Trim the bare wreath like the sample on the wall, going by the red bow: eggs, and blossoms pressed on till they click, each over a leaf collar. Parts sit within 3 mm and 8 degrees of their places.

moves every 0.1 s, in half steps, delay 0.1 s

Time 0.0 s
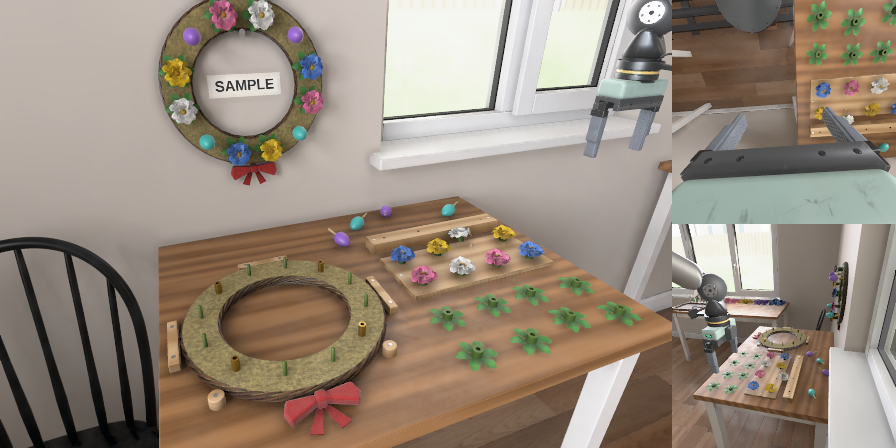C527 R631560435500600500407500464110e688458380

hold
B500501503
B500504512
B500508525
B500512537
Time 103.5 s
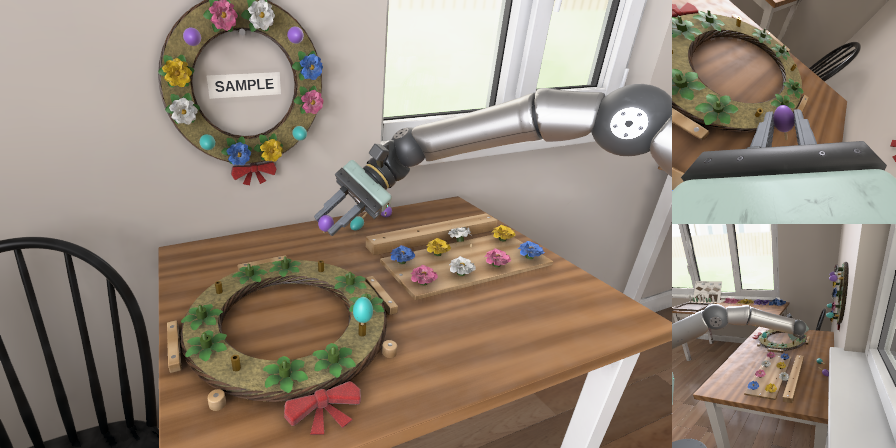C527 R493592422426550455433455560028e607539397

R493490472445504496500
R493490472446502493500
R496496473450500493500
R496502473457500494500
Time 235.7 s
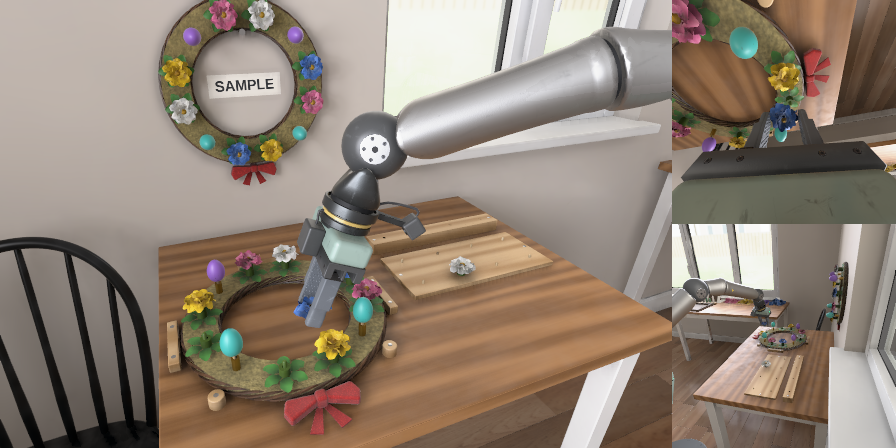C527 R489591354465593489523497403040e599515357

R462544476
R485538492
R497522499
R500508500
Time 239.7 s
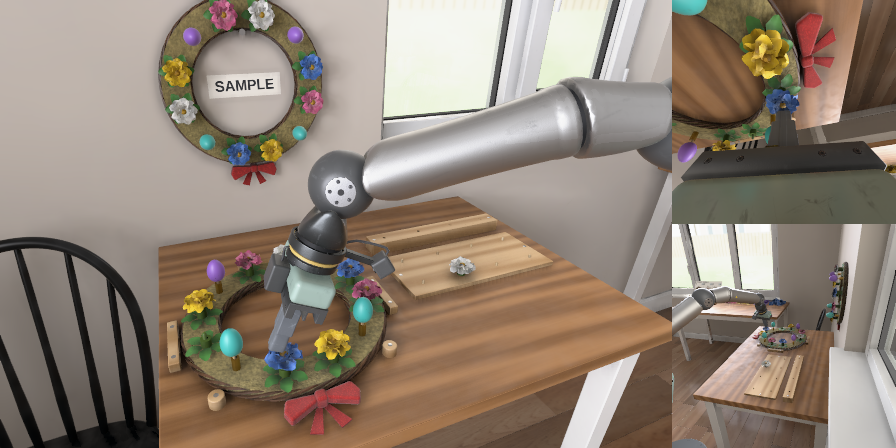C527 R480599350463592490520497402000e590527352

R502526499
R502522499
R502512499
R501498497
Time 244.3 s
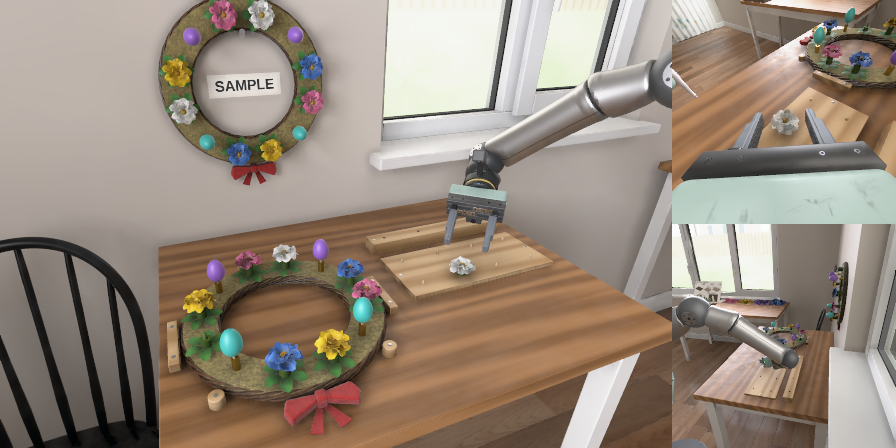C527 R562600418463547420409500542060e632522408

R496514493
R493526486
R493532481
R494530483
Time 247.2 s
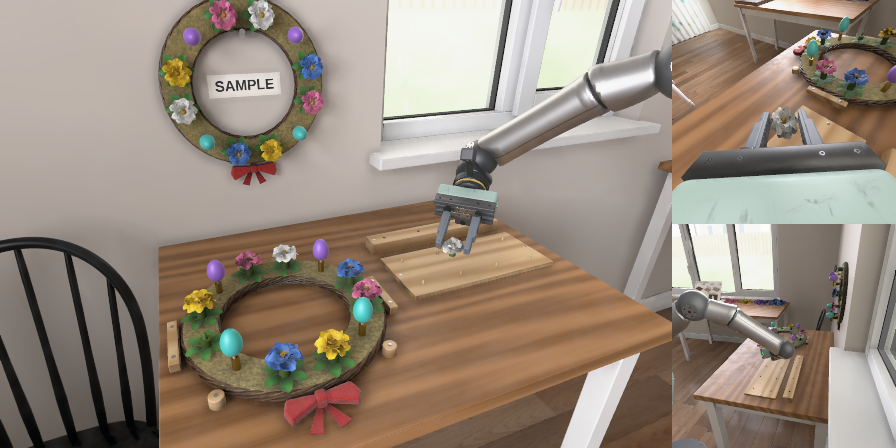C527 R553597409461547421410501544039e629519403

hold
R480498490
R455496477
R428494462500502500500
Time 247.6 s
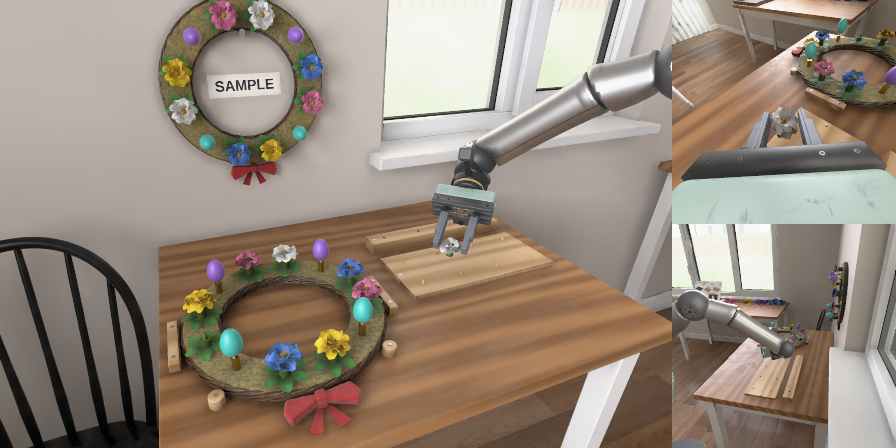C527 R548596407461547421411500545039e627519402

R411490454500506500500
R398486452502510499500
R396482451502514499500
R395480449502518499500
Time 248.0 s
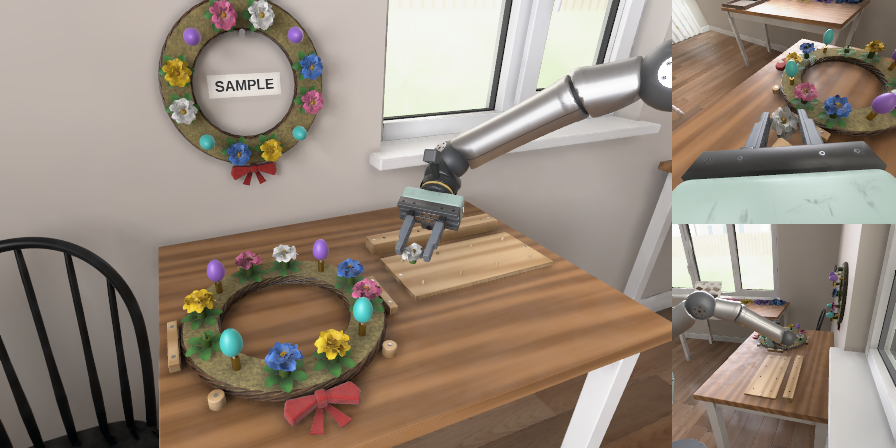C527 R527593397456548424414501551039e618521396

R396480451502520499500
R394478452502522499500
R392478452502526499500
R392478452503528501500
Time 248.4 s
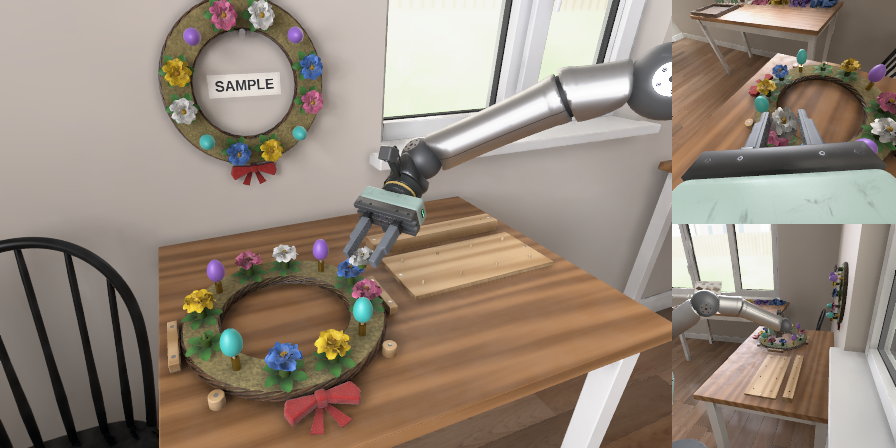C527 R503589386445549433423501564039e609523388

R392480452501528502500
R392482452501530502500
R393484454501532502500
R393488454499534503500
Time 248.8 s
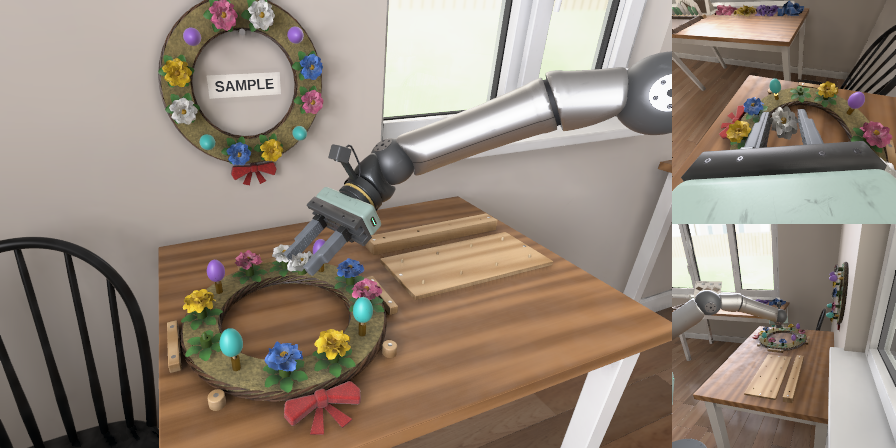C527 R480585376432549446438500579039e600526378

R391496455499534503500
R393508454499534503500
R399522458500530504500
R422546469500522504500
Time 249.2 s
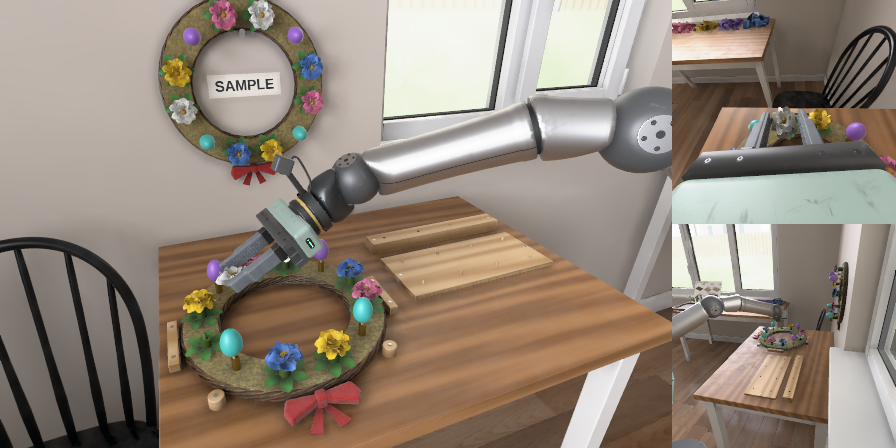C527 R459585367421548461456501590039e592533369

R448562481499514503500
R474556493
R491542500
R498522501
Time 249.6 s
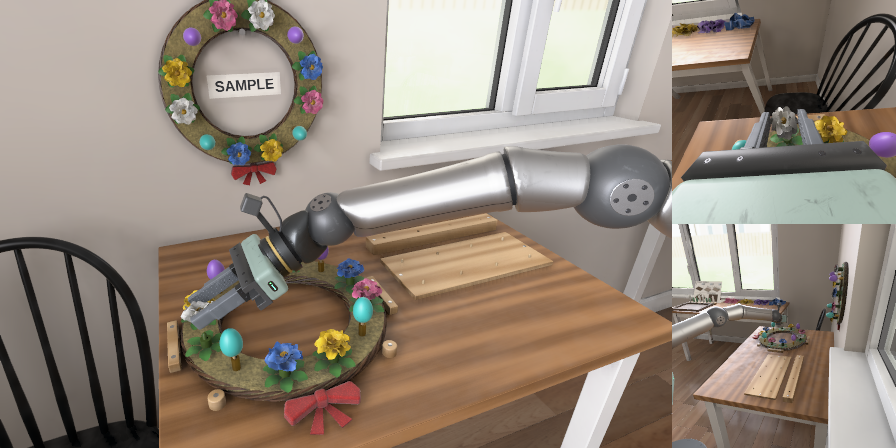C527 R450597363418547468464500593039e584549362

hold
hold
R501500502
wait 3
R500506500
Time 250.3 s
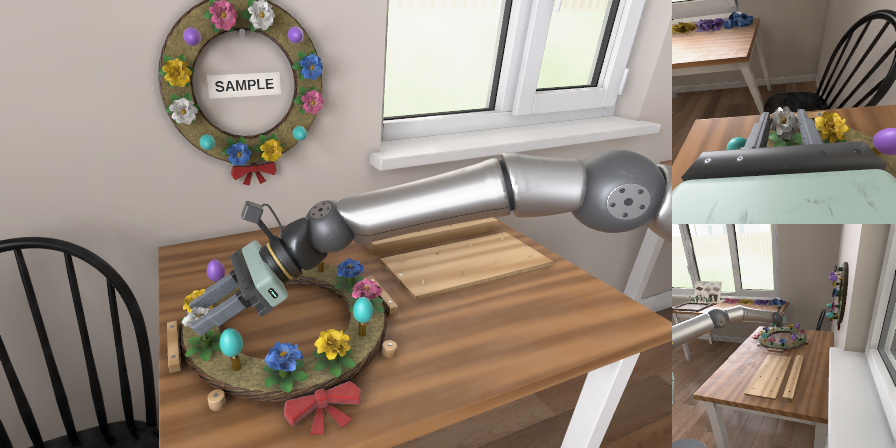C527 R450599363417546468464500593039e584550363

R500512500
R498516501
R498514501
R500514500
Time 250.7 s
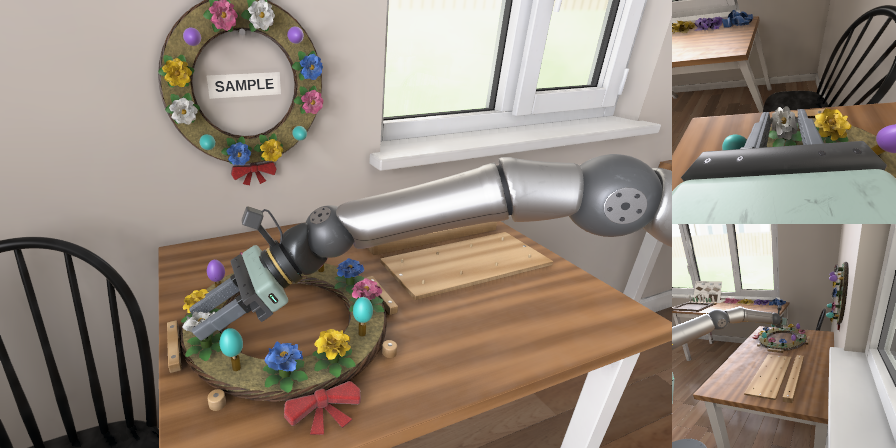C527 R449601363418547468464500593039e584552363

R501514502
R500512500
hold
hold
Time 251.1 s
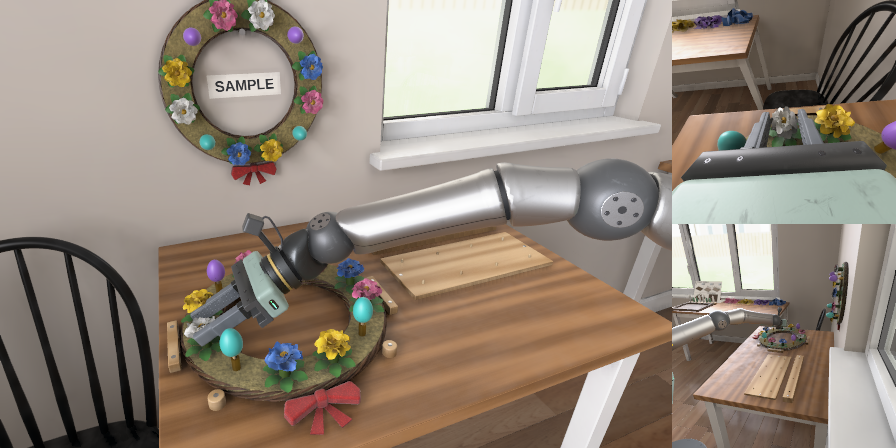C527 R449603363417546468464500593039e583553363

hold
hold
R500502500500500500519
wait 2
R500498500
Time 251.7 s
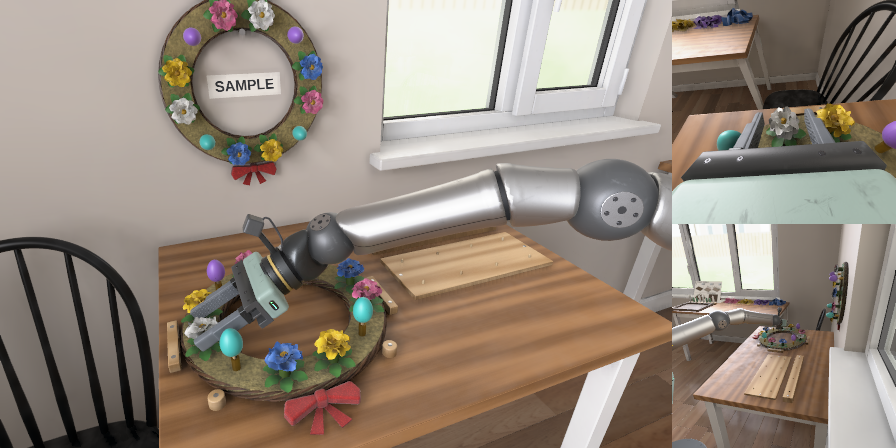C527 R449604363417546468464500593058e583553363

R503490501
R505476502
R505468502
R505468502
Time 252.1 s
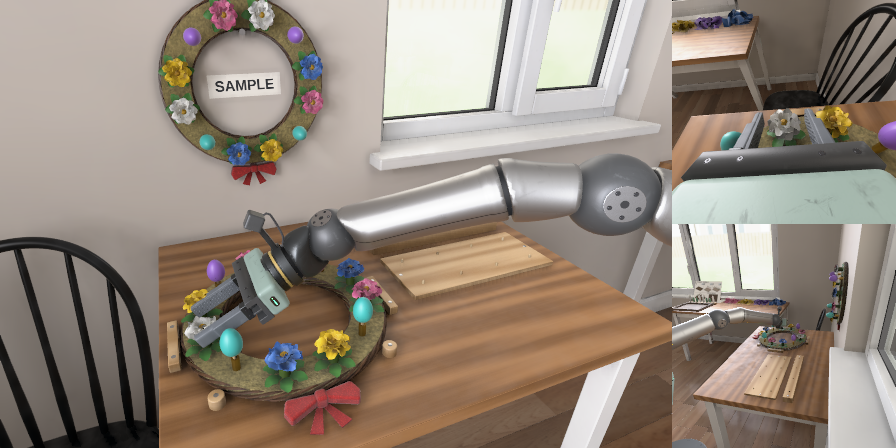C527 R450601363417546468464500593058e584551364

R505478502
hold
hold
hold
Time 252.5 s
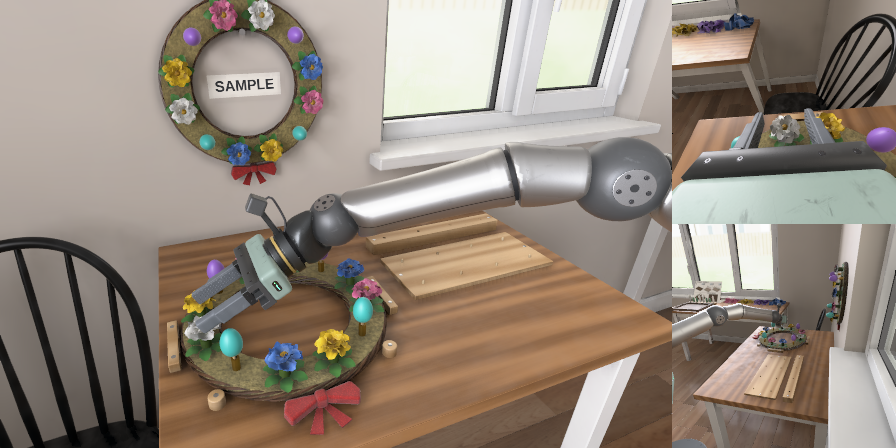C527 R451596364417546468464500593058e585547364

R499500498500500500460
R499500498500500500460
R500500500500500500460
R500500500500500500472
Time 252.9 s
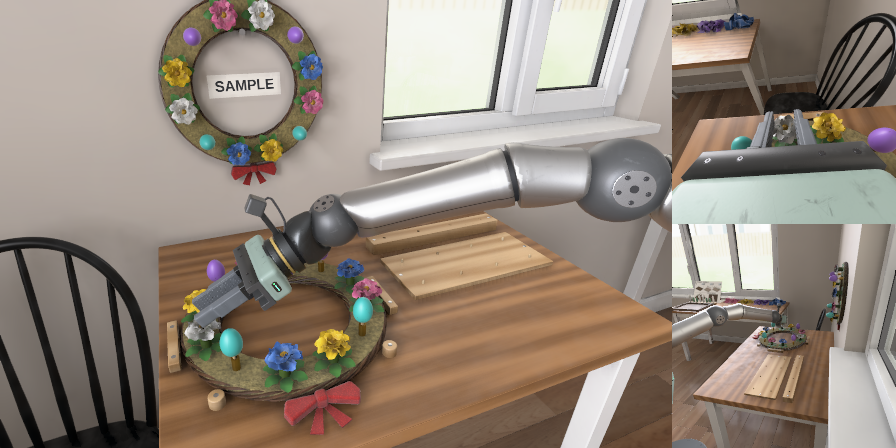C527 R451596364417546468464500593018e585547364

hold
R500500500
R500504500
R500510500
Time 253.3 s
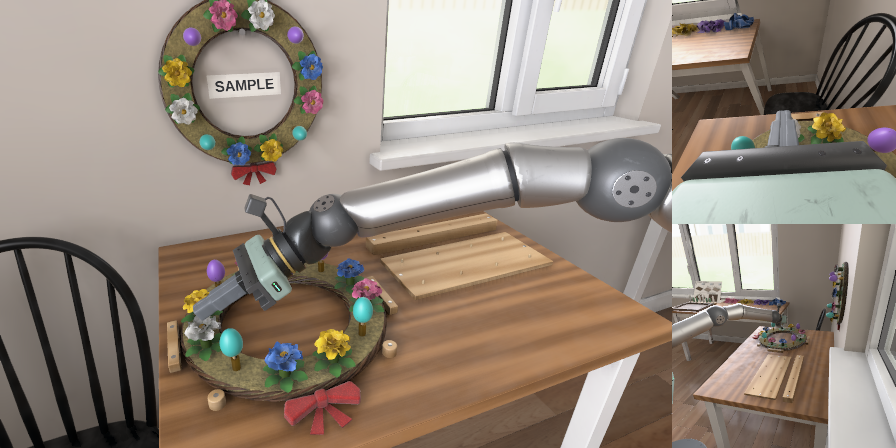C527 R451596364417546468464500593000e585547364

R500516500
R501518502
R500522500
R500528500
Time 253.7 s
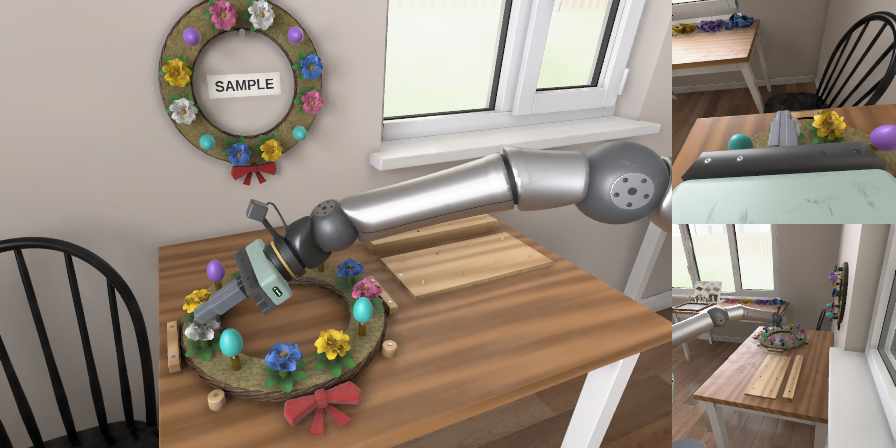C527 R451598364417545468464500593000e585548364

R500530500
hold
R501520502
R501504502
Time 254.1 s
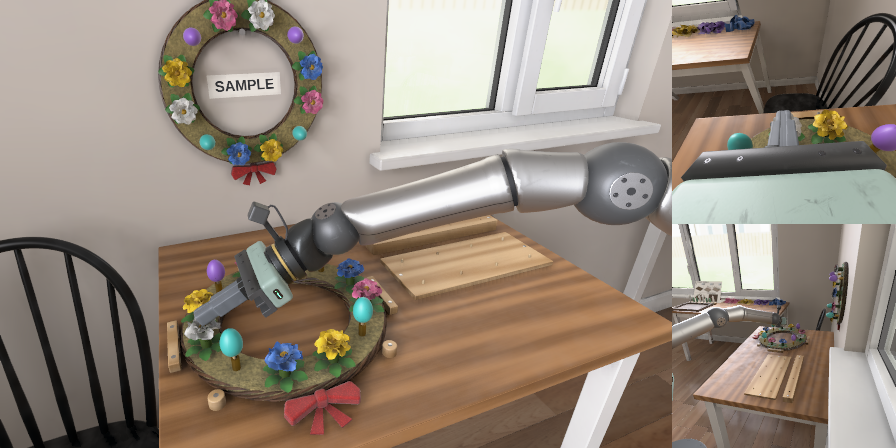C527 R451599363416544468464500593000e585549365

R500490500
R499478498
R501476497
hold
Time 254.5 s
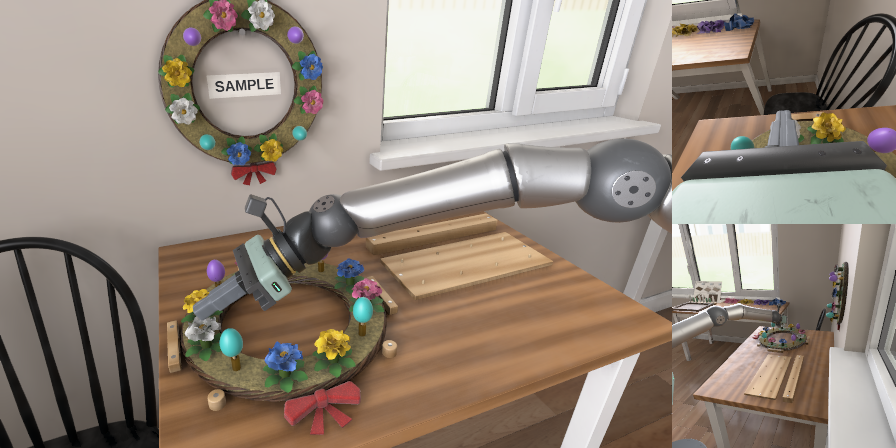C527 R451596364417546468464500593000e585547364

R500500500
hold
hold
R509486505
R520472508502500499540
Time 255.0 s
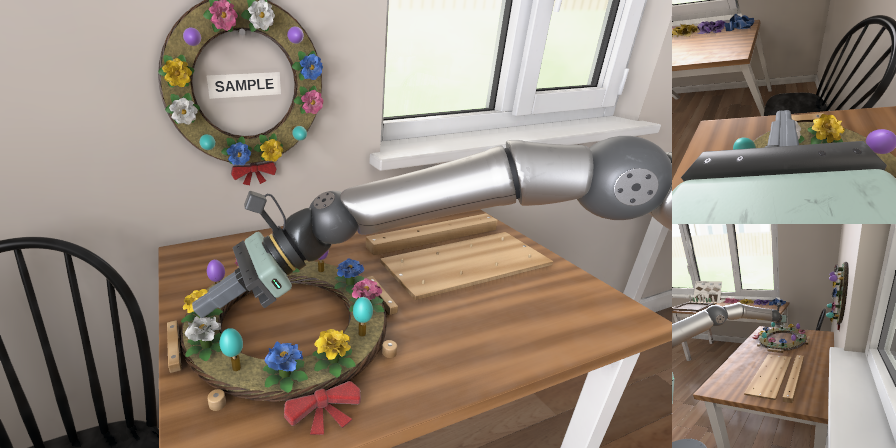C527 R451594364418547468464500593000e586545364

R534462510503500492540
R549466509506500481540
R571468510513500467540
R590470512518498455500
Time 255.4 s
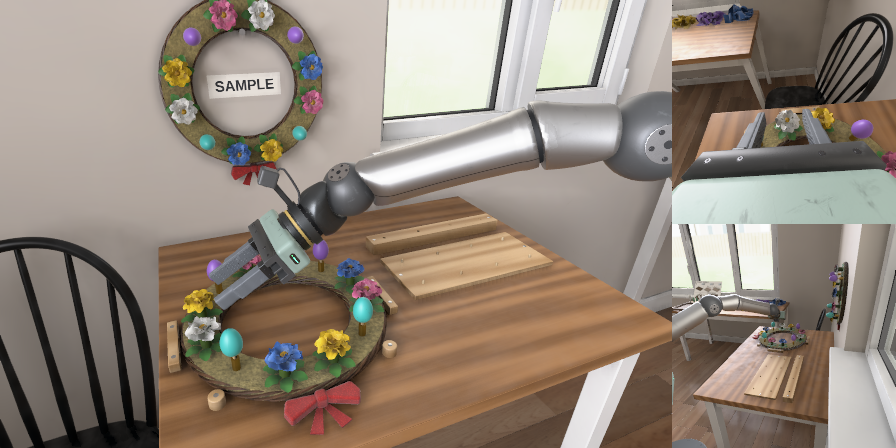C527 R460587366422555470464500593067e590534363

R596472515521500447500
R600474518522500445500
R599474516522500445500
R602474517522500445500
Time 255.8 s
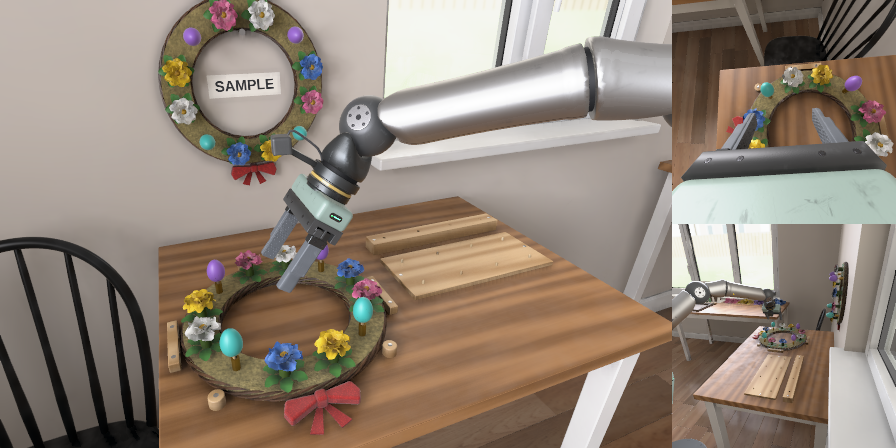C527 R484580369454587482464500593080e596517350

R606472517524500444500
R608472516523500447500
R603472514519500453500
R591476513515500462500
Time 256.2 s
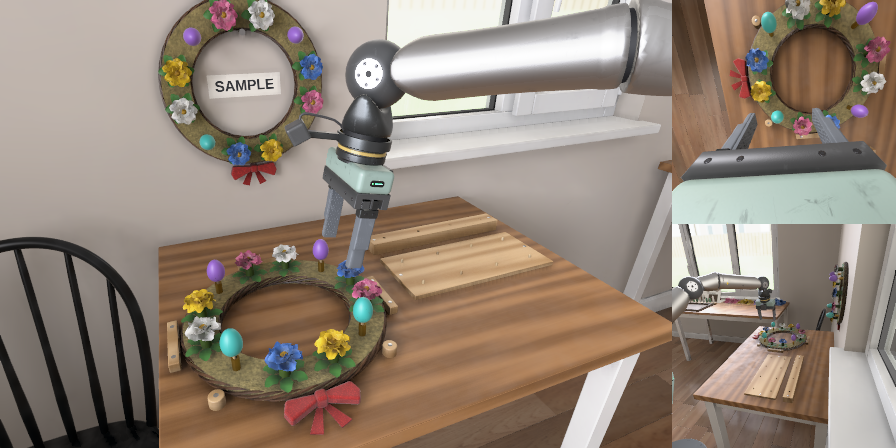C527 R504575372485599495464500593080e598514345

R570484510509500478500
R546490507504500489500
R523496502
hold
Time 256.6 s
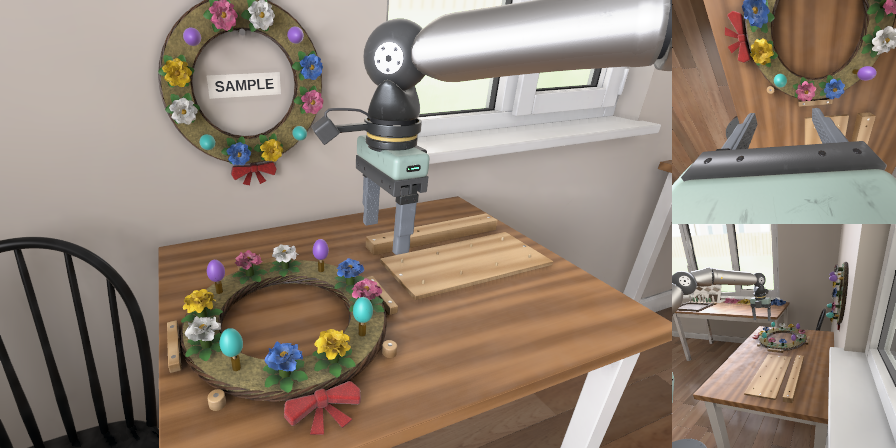C527 R518572374499600500464500593080e602508342

hold
R500500500
hold
hold
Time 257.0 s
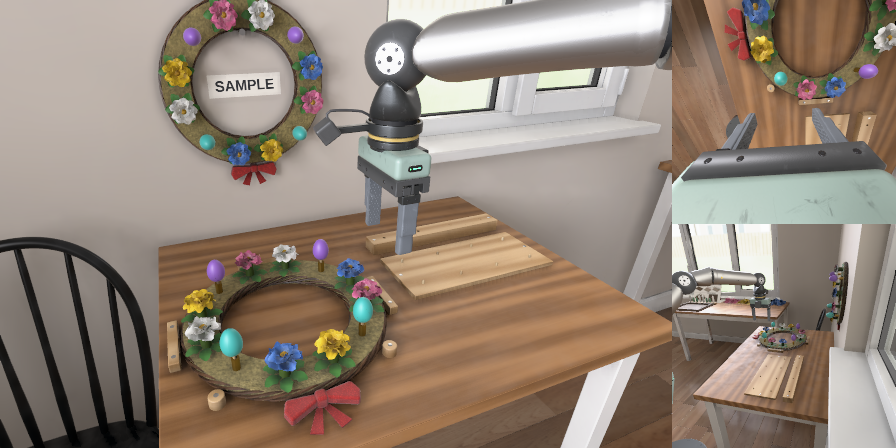C527 R518572374500600500464500593080e602508341

hold
hold
hold
hold
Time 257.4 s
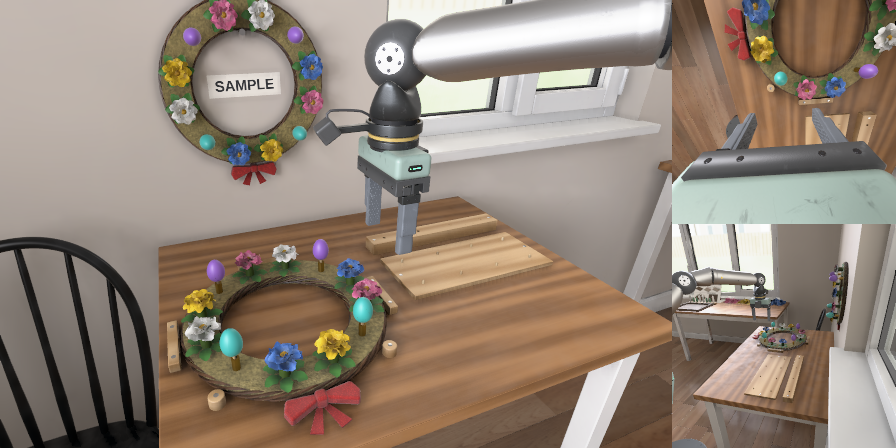C527 R518572374500600500464500593080e602508341

done
